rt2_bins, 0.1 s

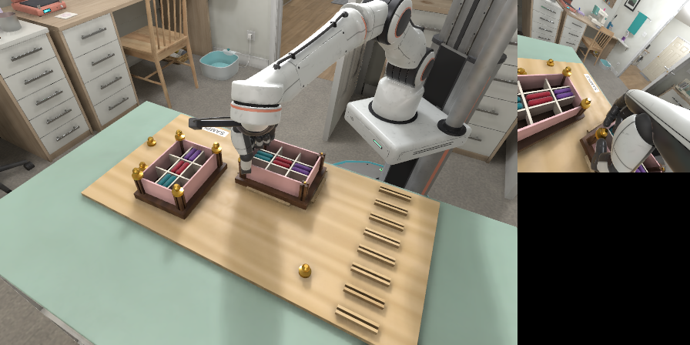R 675 166 87, 0 -1 -100, -30 -95 1, 15, tips 24 41 155, 25 93 157, 9 62 104, -14 57 90, -30 55 84. Camera 853 740 632, -25 -67 -70, -94 35 1

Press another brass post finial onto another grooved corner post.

0 128 128 128 128 128 128 228 128 128 128 128 128 128 128 128 128 128 128 130 128 128 128
